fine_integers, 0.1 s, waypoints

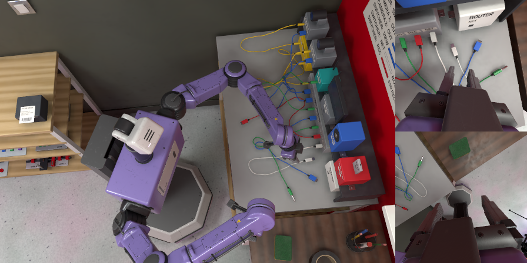R 490 -113 308, 0 0 -100, -1 -100 0, 94. L 603 232 90, 43 0 -90, -1 -100 0, 33. Base. Camera 423 -271 1528, -17 32 -93, 95 30 -7
49020,-11341,30772,31402,-123,39,9400,60281,23247,9016,-30635,86,-6948,3277,0,0,0

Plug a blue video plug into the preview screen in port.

49046,-11378,30770,31422,-18,16,9400,67016,19101,7982,-31065,3845,-6361,3277,-29,1,0
